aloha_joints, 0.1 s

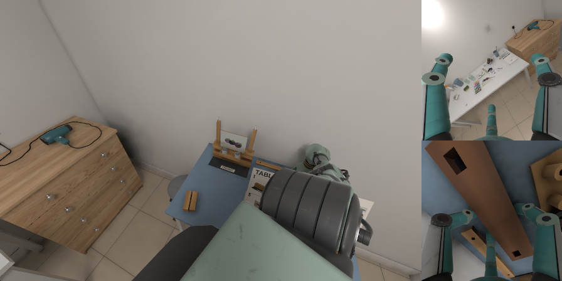R joints 160 130 -132 34 76 -83 -98, 35 -763 18, 0 0 -100, 65 76 0, 62, tips 0 -35 146, 43 26 146, -29 14 145. L joints 157 24 68 117 -36 -144 6, 215 592 670, 95 9 -30, 8 -100 -4, 142, tips 0 82 147, 71 -41 147, -71 -41 147. Torso joints 492. Base. Head -48 43. Camera 77 -63 793, 49 -55 -68, -74 -67 0
[2.742, 0.427, 1.182, 2.037, -0.626, -2.514, 0.109, 1.00, 0.000, 0.082, 0.147, 0.071, -0.041, 0.147, -0.071, -0.041, 0.147, 2.784, 2.267, -2.313, 0.587, 1.330, -1.456, -1.717, 0.44, 0.000, -0.035, 0.146, 0.043, 0.026, 0.146, -0.029, 0.014, 0.145, 0.492, 0.000, 0.000, 0.000, -0.839, 0.746]

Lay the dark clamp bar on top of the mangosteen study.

[2.742, 0.428, 1.182, 2.037, -0.625, -2.514, 0.109, 1.00, 0.000, 0.082, 0.147, 0.071, -0.041, 0.147, -0.071, -0.041, 0.147, 2.778, 2.269, -2.309, 0.598, 1.332, -1.462, -1.708, 0.33, 0.000, -0.024, 0.143, 0.023, 0.014, 0.143, -0.020, 0.013, 0.143, 0.492, 0.000, 0.000, 0.000, -0.837, 0.745]
